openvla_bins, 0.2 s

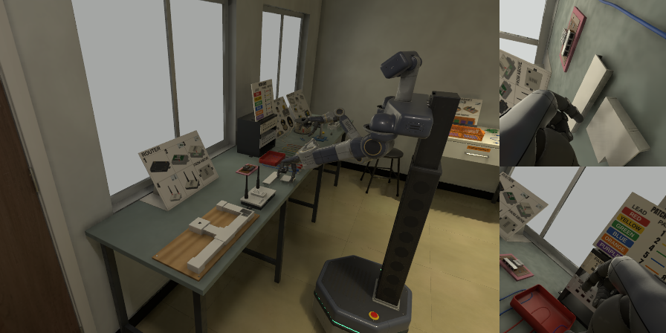R 354 -225 1854, -55 77 31, -83 -54 -13, 38, tips 15 11 124, 15 83 125, 6 44 74, -10 41 66, -22 39 60. L 201 63 1657, -26 96 -10, 90 21 -39, 44, tips 15 -6 125, 15 -87 125, 6 -43 74, -10 -40 66, -21 -39 60. Base. Camera 1530, 3 -91 -41

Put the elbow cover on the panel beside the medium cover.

128 128 128 128 128 128 101 128 128 128 128 128 128 128 128 128 128 128 128 128 128 128 128 136 132 128 128 128 117 128 128 128 128 128 128 128 128 128 128 128 128 128 128 128 128 128 128
